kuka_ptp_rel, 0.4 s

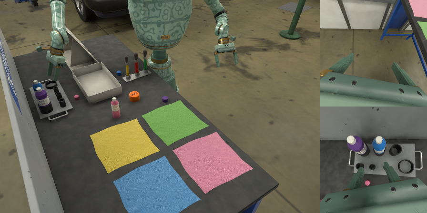R joints 22 97 -53 92 77 -50 90, 341 -681 162, 24 -39 -89, -86 -52 -1, 58. L joints -18 42 -5 128 36 -72 52, 381 329 108, 64 0 -77, 0 -100 0, 110. Torso joints 430. Base. Camera 1547 -421 885, -73 20 -65, 26 96 0

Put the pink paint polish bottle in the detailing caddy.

R: PTP_REL {A1 3.86, A2 -7.18, A3 6.66, A4 5.36, A5 -3.24, A6 -14.42, A7 4.93}
R: GRIP(67.2)
L: PTP_REL {A1 -0.12, A2 0.04, A3 0.08, A4 0.04, A5 -0.02, A6 0.10, A7 -0.01}
